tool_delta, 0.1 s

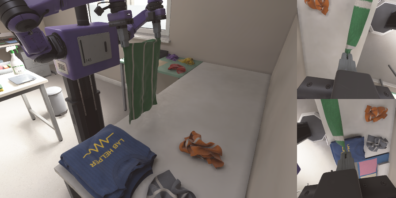R -100 154 726, 14 99 -9, 80 -17 -57, 2. L 50 154 936, 14 99 -10, -80 17 57, 2. Base. Camera 1416, 0 50 86, 100 0 0

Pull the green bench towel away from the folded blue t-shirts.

R500501500500500500498 L500499500500500500498 B500500500
